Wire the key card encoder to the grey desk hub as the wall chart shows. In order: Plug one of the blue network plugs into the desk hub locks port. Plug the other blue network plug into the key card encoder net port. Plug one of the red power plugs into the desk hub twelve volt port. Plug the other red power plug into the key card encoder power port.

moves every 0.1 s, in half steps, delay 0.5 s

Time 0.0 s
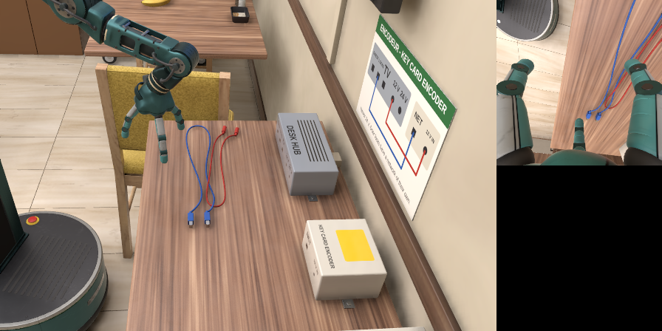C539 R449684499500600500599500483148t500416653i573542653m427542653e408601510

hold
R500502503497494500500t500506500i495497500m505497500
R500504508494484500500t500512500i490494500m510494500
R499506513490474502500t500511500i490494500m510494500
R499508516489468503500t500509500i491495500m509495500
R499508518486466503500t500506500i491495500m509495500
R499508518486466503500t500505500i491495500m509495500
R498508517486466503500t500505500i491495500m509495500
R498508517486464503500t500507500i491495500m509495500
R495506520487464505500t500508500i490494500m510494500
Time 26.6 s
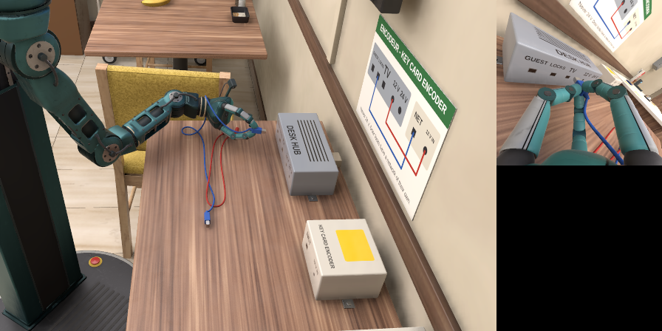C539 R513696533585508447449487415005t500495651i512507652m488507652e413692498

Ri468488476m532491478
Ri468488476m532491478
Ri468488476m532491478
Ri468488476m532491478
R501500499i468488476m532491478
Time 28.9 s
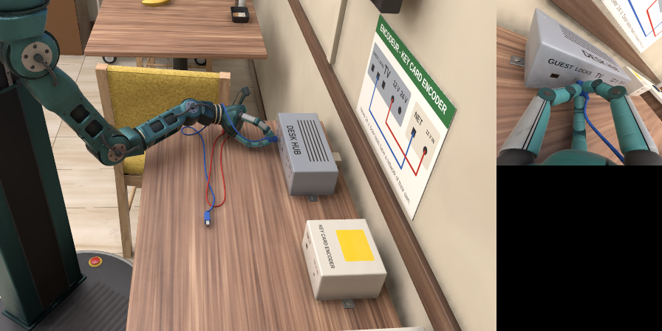C539 R524703536590517459460490409005t500495651i512507652m488507652e418691498

Rt501504498i472490481m528492482
R500500500500498503500t500502499i478493487m522495488
R500502500500498506500t500501499i482494490m517496491
R501504499500500508500t500499500i486495493m514497494
R501506499500502508500i488496494m511497495
R500506500500500508500t500499501i490497496m510498496
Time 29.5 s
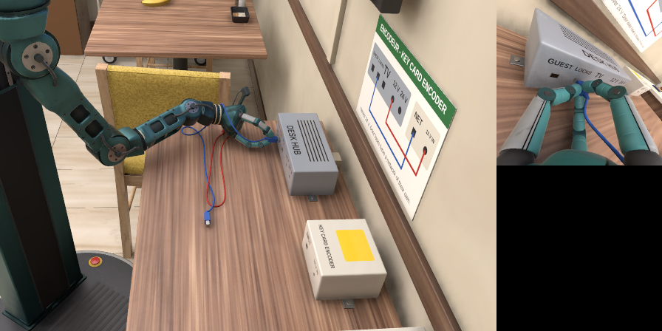C539 R524704536590517459460490409005t500495651i512507652m488507652e418691497

R501506501499500507500t500502499i493496497m507496497
Rt500501499i494496497m506496497
hold
Ri494497498
Rm506497497
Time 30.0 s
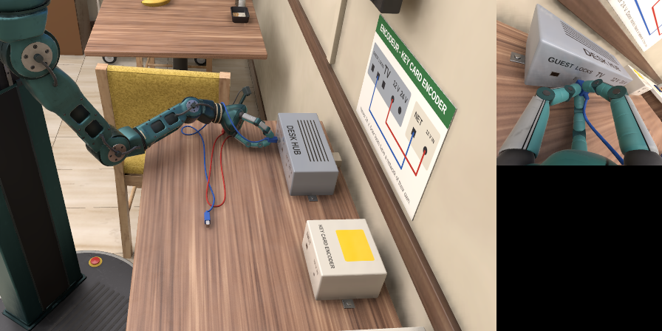C539 R524704535589522459461488409007t500494651i513507652m487507652e418691497

Rt500504499i490494496m510494495
Rt500511494i480489488m519489488
R503502500t500518488i471483479m529484478
R506504500t500518487i470483477m530483476
R508506500m529483477
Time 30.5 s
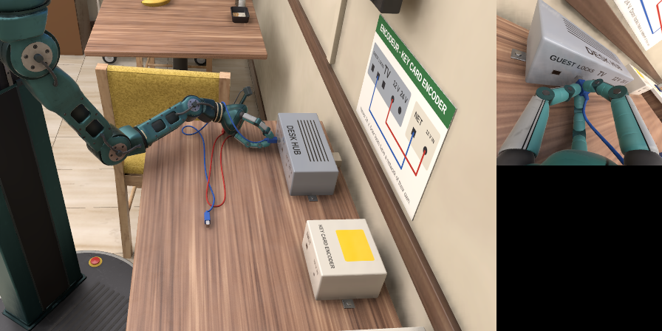C539 R524704536588524459461487409008t500494650i514508652m487508653e419690498

R510506501t500516490
R511508502
R514510502t500515490
R513510501
R513508501
R516510501
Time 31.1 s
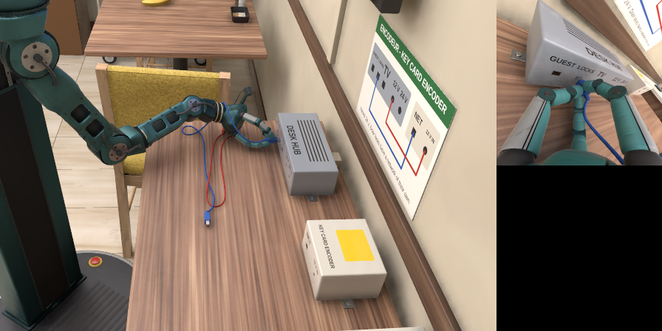C539 R524704536588523459461487409004t500498648i513508652m488507652e419690498

R518510501
R518508501
R518508501
R520508499
hold
